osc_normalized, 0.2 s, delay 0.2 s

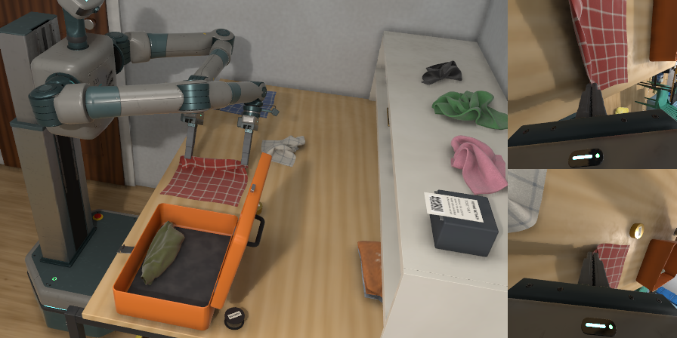R 634 30 48, 1 -53 -85, 0 -85 53, 2. L 427 12 47, 1 -53 -85, 1 -85 53, 2. Base. Camera 884 -1458 1068, -12 81 -57, 98 19 6

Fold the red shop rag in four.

[0.000, 0.000, 0.000, 0.000, 0.000, 0.000, 0.28, 0.000, 0.000, 0.000, 0.000, 0.000, 0.000, 0.30, 0.000, 0.000, 0.000]
